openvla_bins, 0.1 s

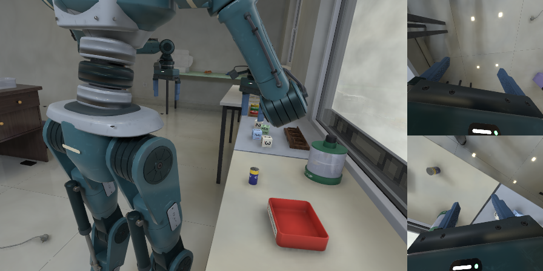R 166 -70 825, -5 94 33, -50 -31 81, 72. L -170 -182 1104, -6 94 33, -85 -22 48, 110. Base. Camera 369, 6 -94 -33

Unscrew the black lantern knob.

141 130 123 124 167 141 121 128 128 128 128 128 128 255 128 128 128
